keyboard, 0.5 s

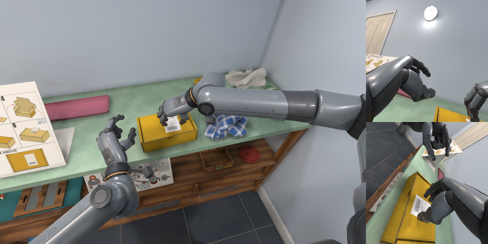R -36 476 444, -9 95 29, -100 -8 -6, 43, tips 18 15 124, 26 76 125, 6 74 125, -15 73 121. L -181 408 363, 14 26 95, 68 68 -29, 21, tips 17 -20 124, 26 -73 125, 6 -44 75, -13 -40 66. Base. Camera 1395, 0 73 68, 100 0 0

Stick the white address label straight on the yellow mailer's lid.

R> d78 r53 w20 k9 e9 j1 z15 thumb -1 4 0 middle 0 4 0 ring -1 5 0 L> a41 r28 s2 z12 thumb 0 1 0 index -1 -1 1
